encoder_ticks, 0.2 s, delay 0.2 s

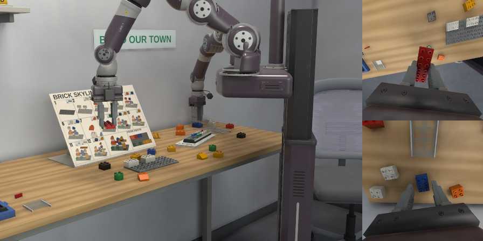R joints 60 78 18 42 0 42 -37, 322 -636 824, 0 0 -100, 40 92 0, 46. L joints 13 53 -6 103 0 29 109, 482 287 982, 0 0 -100, -85 -52 -1, 31. Torso joints 823. Base. Camera -12 1624 1261, 18 -96 -19, -98 -18 -1
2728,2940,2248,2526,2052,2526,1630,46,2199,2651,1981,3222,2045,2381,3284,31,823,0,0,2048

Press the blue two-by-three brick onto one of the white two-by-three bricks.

2729,3006,2225,2480,2052,2527,1628,46,2199,2651,1981,3222,2045,2381,3283,0,823,0,0,2048
